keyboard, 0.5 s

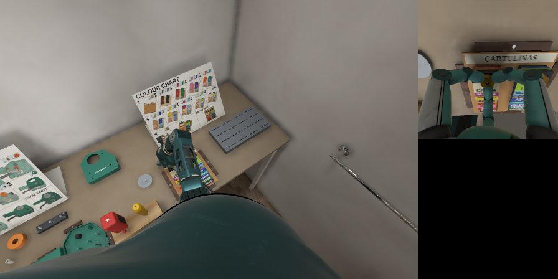R -167 823 377, 4 100 -1, 100 -4 6, 18, tips 0 -17 134, 14 8 135, -15 9 135. Base. Head 9 57. Camera 852, 0 84 54, 100 0 0

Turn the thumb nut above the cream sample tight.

> a1 s1 e46 x15 thumb 0 -1 1 index 2 1 2 middle -2 1 2
